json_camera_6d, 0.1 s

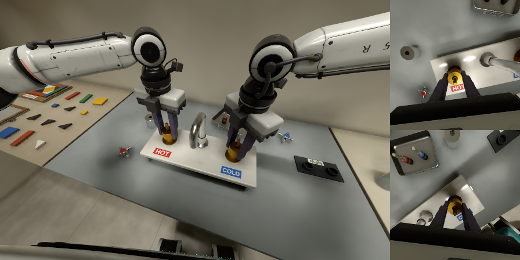R 126 60 405, 0 69 73, 47 64 -61, 40. L -92 10 453, 0 69 73, 92 28 -27, 41. Base. Camera 442, 0 -69 -73
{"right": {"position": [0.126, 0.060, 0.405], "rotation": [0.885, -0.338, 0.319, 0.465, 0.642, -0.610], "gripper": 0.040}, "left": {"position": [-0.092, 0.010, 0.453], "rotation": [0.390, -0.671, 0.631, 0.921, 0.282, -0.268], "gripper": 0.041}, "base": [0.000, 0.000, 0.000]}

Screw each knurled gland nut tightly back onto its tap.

{"right": {"position": [0.127, 0.060, 0.405], "rotation": [0.894, -0.327, 0.308, 0.449, 0.648, -0.615], "gripper": 0.057}, "left": {"position": [-0.092, 0.010, 0.452], "rotation": [0.409, -0.665, 0.625, 0.913, 0.296, -0.282], "gripper": 0.057}, "base": [0.000, 0.000, 0.000]}
